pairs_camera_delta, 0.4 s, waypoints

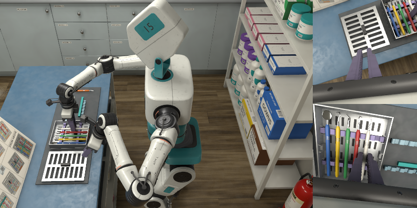R -432 123 1675, -2 72 70, -2 -70 72, 13. L -311 215 1420, -48 58 66, 15 -69 71, 13. Base. Camera 1299, 2 -72 -70

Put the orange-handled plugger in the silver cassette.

R: position x=-2 y=-26 z=-13 rotation rx=-0.1 ry=+0.0 rz=+0.0 | L: position x=+0 y=+0 z=+0 | base forward=+0 left=+0 turn_left=+0.0
